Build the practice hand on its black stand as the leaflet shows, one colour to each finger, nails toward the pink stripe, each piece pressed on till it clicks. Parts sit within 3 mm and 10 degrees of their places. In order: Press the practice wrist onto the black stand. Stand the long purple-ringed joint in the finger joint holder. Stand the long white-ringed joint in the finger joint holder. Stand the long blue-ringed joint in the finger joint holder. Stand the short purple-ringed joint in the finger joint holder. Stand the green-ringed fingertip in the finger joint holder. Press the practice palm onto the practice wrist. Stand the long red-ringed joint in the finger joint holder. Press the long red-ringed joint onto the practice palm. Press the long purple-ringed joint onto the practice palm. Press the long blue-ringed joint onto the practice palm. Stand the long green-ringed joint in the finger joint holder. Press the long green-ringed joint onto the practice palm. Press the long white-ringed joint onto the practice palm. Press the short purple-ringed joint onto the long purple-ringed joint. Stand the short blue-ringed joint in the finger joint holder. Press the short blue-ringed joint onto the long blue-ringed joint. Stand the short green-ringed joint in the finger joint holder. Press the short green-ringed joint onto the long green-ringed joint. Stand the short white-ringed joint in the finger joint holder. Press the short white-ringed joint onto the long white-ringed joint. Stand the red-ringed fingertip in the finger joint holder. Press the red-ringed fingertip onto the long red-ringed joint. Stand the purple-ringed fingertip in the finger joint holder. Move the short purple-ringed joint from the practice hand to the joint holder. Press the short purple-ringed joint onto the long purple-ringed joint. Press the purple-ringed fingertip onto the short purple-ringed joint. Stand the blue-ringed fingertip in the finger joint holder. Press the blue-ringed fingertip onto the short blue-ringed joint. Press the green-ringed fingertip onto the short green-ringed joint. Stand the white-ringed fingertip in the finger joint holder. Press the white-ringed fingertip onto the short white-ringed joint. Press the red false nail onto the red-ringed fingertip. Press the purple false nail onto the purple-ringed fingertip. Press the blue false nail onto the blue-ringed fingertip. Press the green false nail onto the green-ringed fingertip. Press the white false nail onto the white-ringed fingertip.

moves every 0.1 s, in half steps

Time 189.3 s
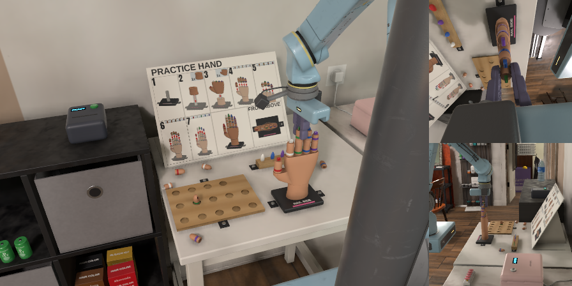C529 R547601433502600500539499408014e567499372

R500510500
R500506500
R500502500
R500498500
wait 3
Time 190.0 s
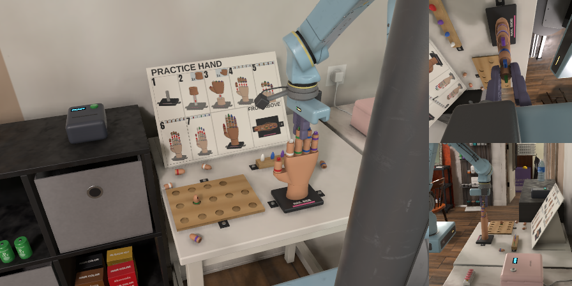C529 R547601433502600500539499408014e567499372

R500500500500500500510
hold
hold
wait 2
R499500503
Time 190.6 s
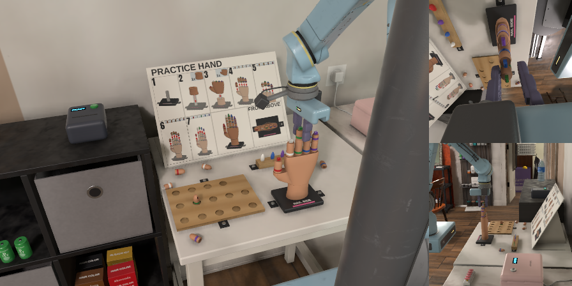C529 R547601433502600500539499408025e567499372

R499498506
R498488504
R497474502500496500500
R489454502500480500500
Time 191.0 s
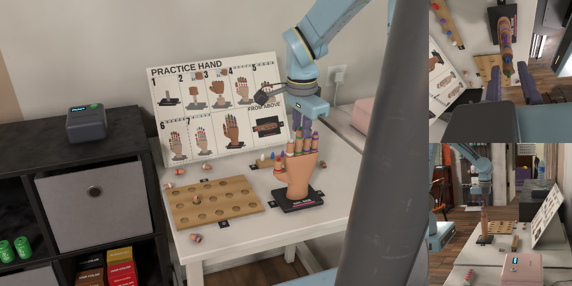C529 R547598434502600500540499408025e567499371

R481442503500464500500
R469458504503444501500
R458482506503428501500
R455496508503422501500
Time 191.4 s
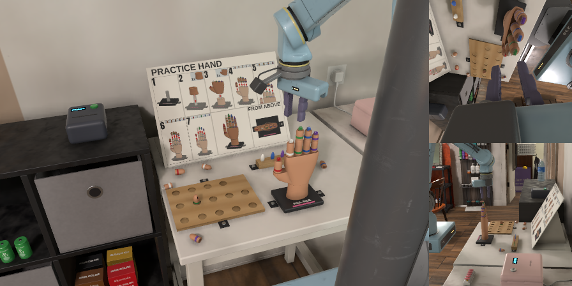C529 R542589434501600502567500426025e566498367

R454500506503420501503e503504515
R453500504504418499500e504504517
R455500508506416498500
R452500507506418498500
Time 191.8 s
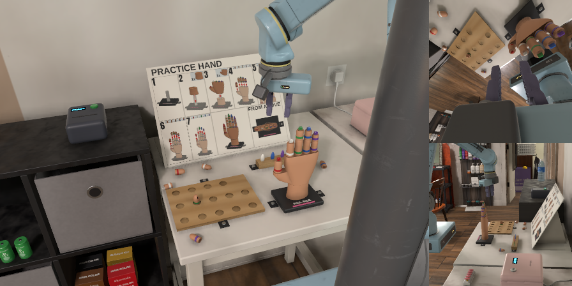C529 R530589436499600505599501486028e566499371

R452500507505418497500
R454500506505420497500
R454500506505418497503
R454500506507418496500
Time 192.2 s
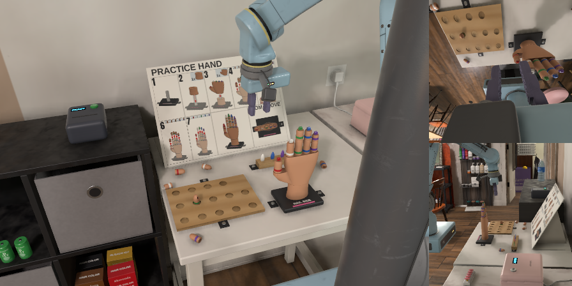C529 R520589438497600508588499547028e565500375

R454500506507418496500
R454500506507418496500
R455500508508418495500
R455500508509418492500e500512533
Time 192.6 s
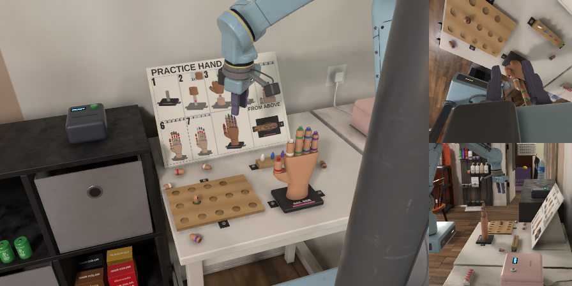C529 R510589439495599511544492590031e564502381

R454502506509418492500
R455502508507420493500
R453500504509420492503
R452500507509420492500
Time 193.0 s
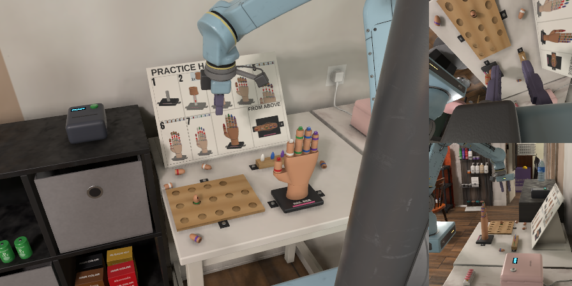C529 R500589440494599514483485597033e563506389

R454500506511420491500
R455502508511420491500
R454508506510420489500
R453530509511418488500
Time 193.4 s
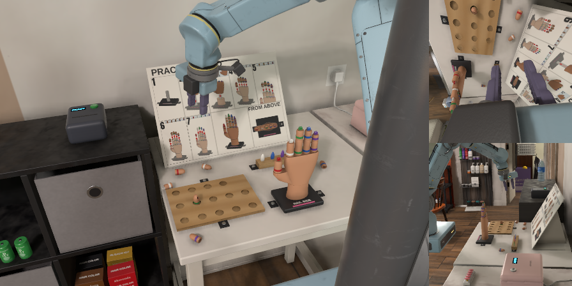C529 R490590442492598517429482568034e560510396

R452552507511418488500
R454576506511420488500e474546560
R454594506513420487503e468556564
R455604508513420487500
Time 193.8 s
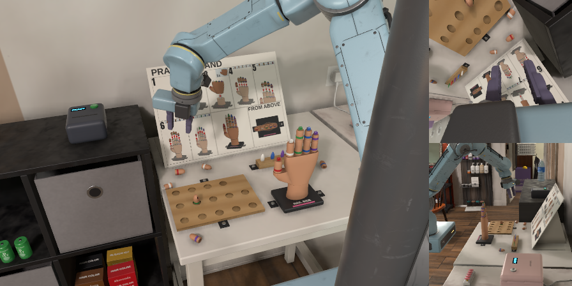C529 R479605443490598520402487512035e554520409

R454604506513422487500
R459604507513430487500
R466600506510442489500
R478590503507462493500
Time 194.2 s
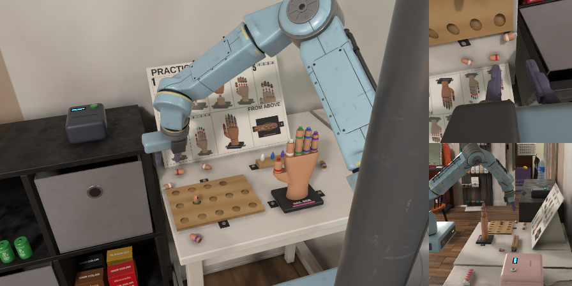C529 R470628445488597522408498460037e543534419

R489578502503482498500
R497550499502494499500
R500524500
R500508500
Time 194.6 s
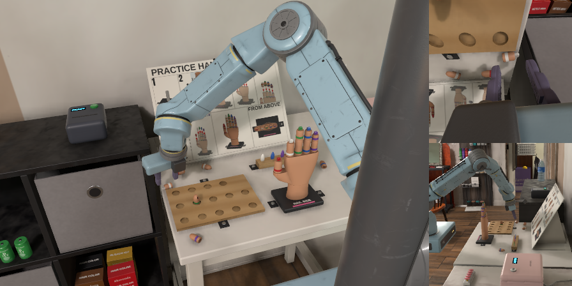C529 R469640445488597523412500452037e538540422

hold
hold
hold
R497506499
R494514499e498512508
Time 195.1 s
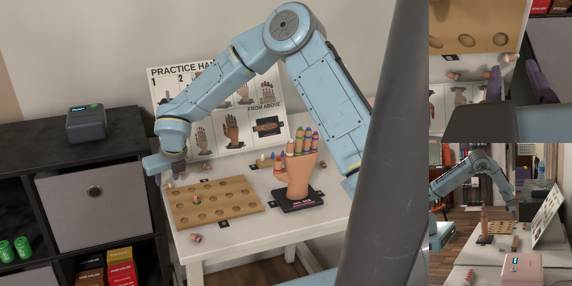C529 R469641445488597523412500452037e538540422

R494524502500502500500
R495532508
R495528508
R498518504500500500488
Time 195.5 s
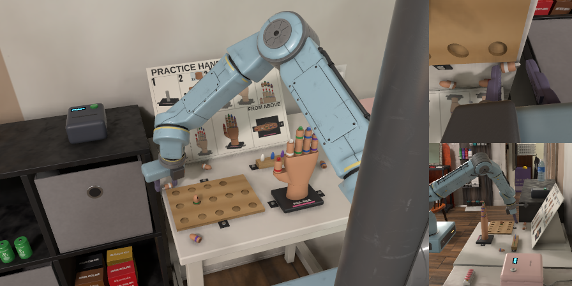C529 R468646446488597523412500453037e536545425

R500508500
hold
hold
R500498500
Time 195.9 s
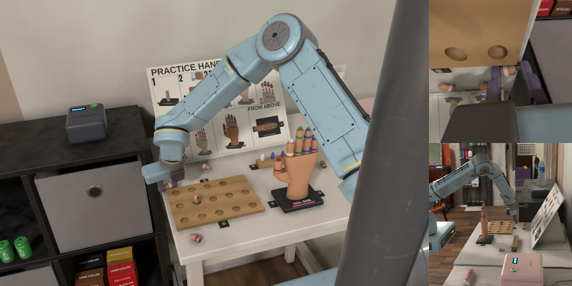C529 R468648446488597523412500453028e536545425

R500490500500500500494
R500476500
R500450500
R500424500
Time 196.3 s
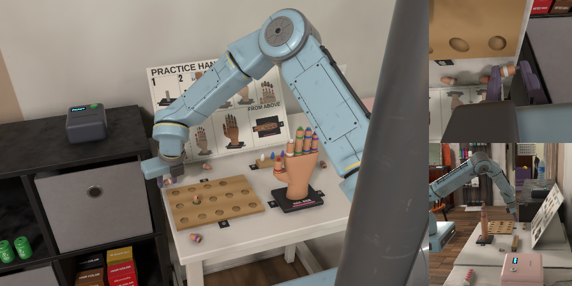C529 R467642446488597523412500453028e537542423

R503416501498504501500
R506428501497512502500
R513456506492530503500e522482493
R520480509486548504500
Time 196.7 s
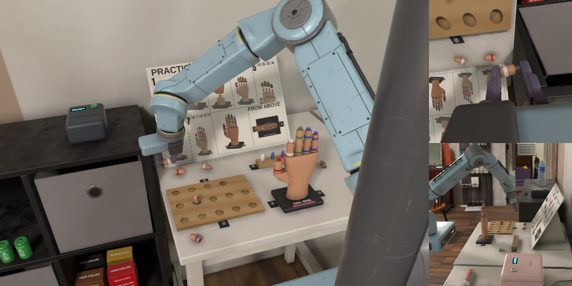C529 R469627446489597522407498463028e543534419

R529496512484564505500
R534498511484574505500
R535500513485578503500
R536502515484580501500
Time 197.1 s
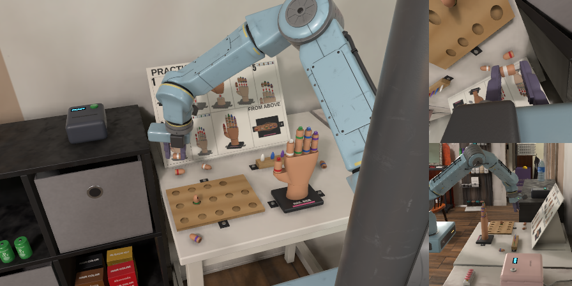C529 R476626449495599514402493516028e545534420

R535500513486580500500
R536500515489578498500e509500503
R535500513491578497500
R535500513491580497500
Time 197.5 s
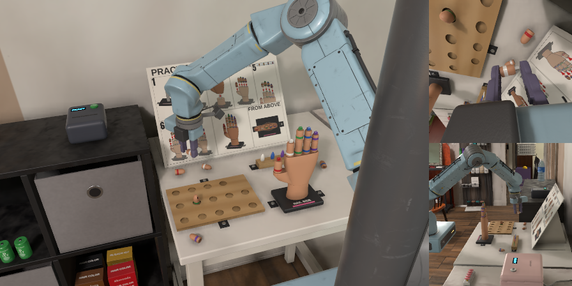C529 R484626452502600505429498570028e546534420

R535500513491580494500
R536500515493578490500
R535500513495578489500
R535500513497578488500
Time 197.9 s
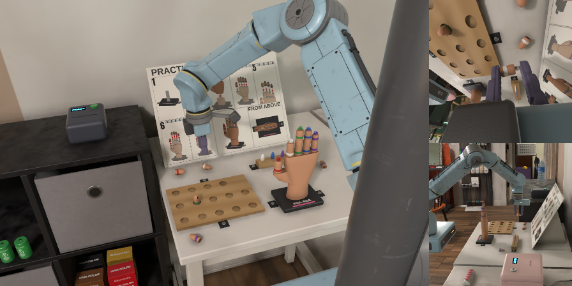C529 R491626455509599496482506598028e546533420

R533502514497578485500
R535510513499578484500e494510506
R535536513501574483500
R532562513501568483500
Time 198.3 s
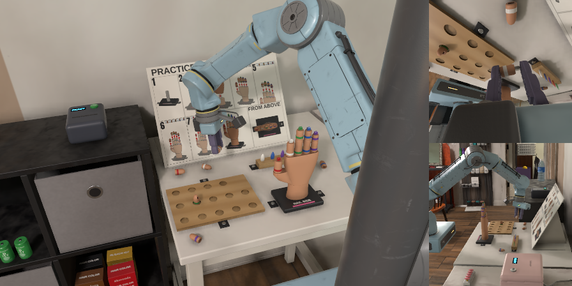C529 R499630458516598488540505591028e544535421

R523580509500554486500
R514582507502536489500
R508562505501518494500
R503534501502506499500
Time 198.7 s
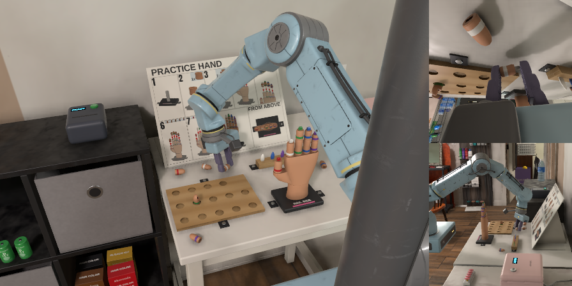C529 R503645460520596483565500576028e540545426

R502512499
hold
hold
hold
R500498500500500500510
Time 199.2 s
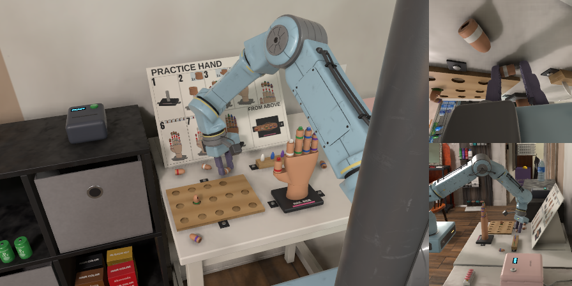C529 R503647460520597483566500575028e540545427

hold
R500500500
hold
R497500499
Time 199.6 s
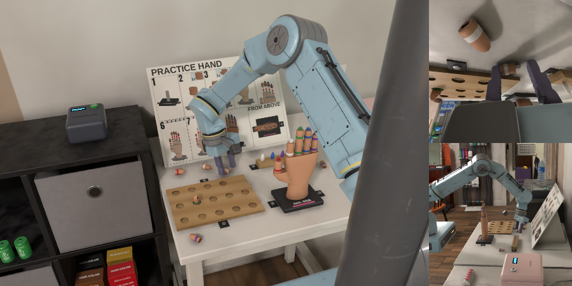C529 R503647460520597483566500575038e540545426

R496500498
R498496497
R499486498
R500478500499496503500
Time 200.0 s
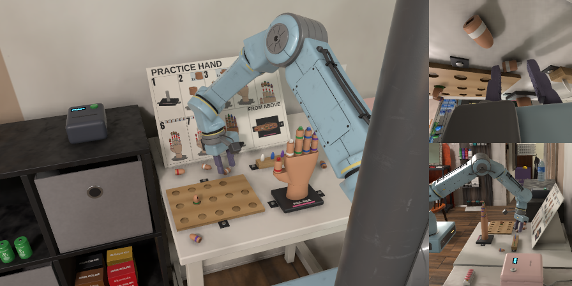C529 R502645459519597483566500575038e540544426

R503474501496490505500
R506478501492478513497
R507488503488462522500
R510496505486448530496
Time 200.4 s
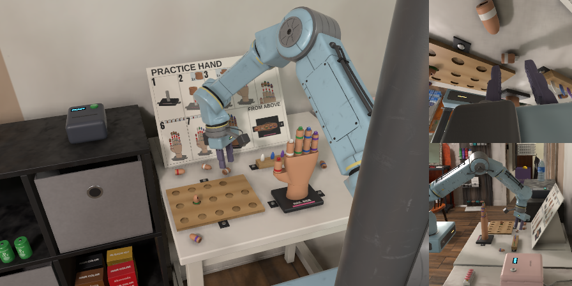C529 R503641460511597480547513588034e546542426

R512498507485438536500
R512498507487436539497e578522528
R513498506490434543500
R514498507493434545500
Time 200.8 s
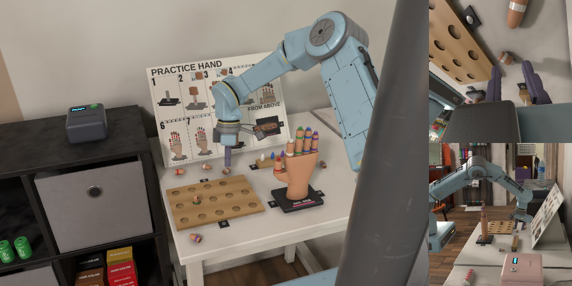C529 R506641461493596473494527596031e561547432

R513498506496436545500
R513500506499436546496
R513498506503438546500
R512498507505444544500
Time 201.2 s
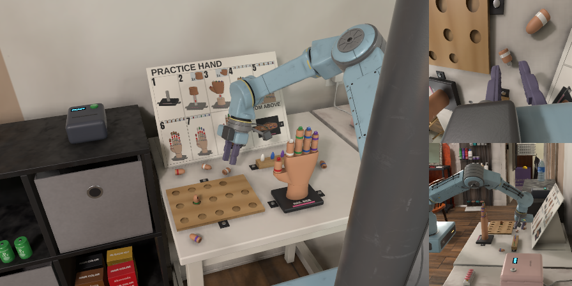C529 R509640462476591466443515581027e577554436

R510498505506452539500
R507500503505466530500
R503500501504480517500
R501500502502492506500
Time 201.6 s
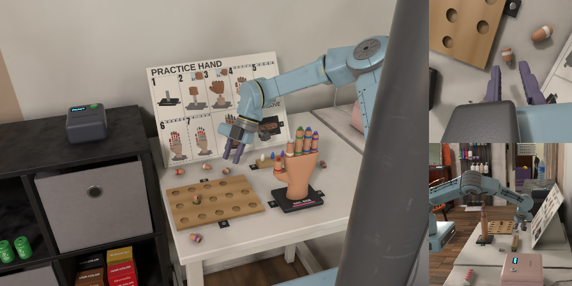C529 R510640463467587463425500566027e586561438

R500500500501498502500
hold
R500500500
hold
R498504501
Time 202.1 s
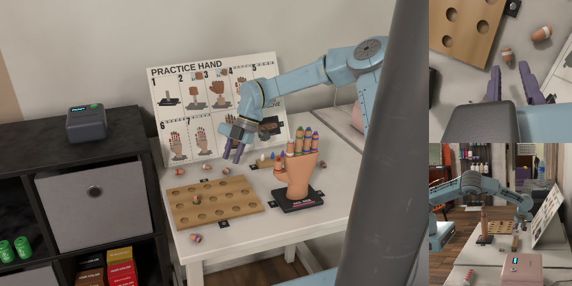C529 R510640463467587463425500566027e586561438

R497508499
R492518495
R488528489497500499500
R488530489
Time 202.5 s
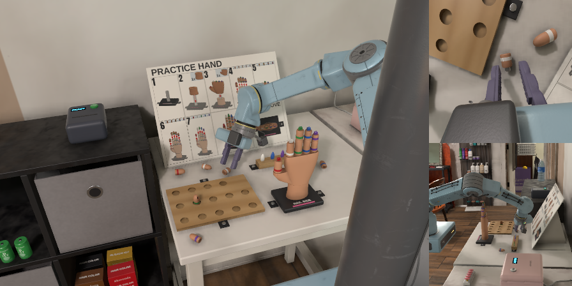C529 R508644462467586462425500566027e585563439

R493522493
R497512495502500499484
hold
hold
